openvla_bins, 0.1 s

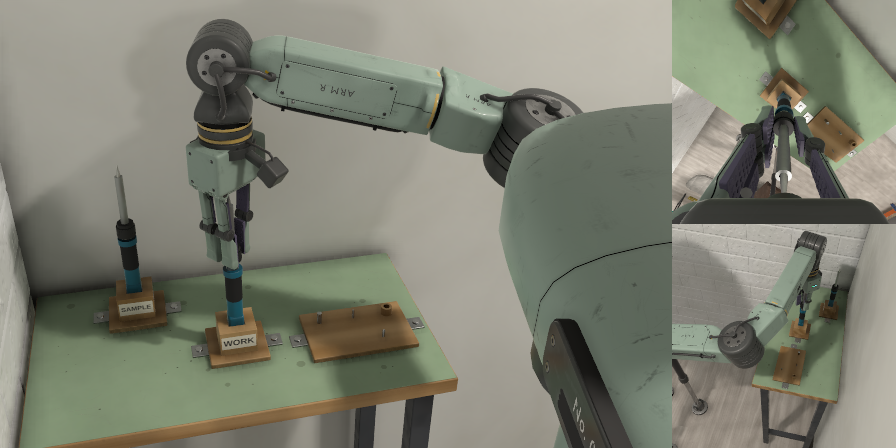R -132 26 963, -2 85 52, 59 -41 70, 23. Base. Camera 692, 2 -85 -52

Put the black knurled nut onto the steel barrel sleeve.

128 125 126 128 128 128 0 128 128 128
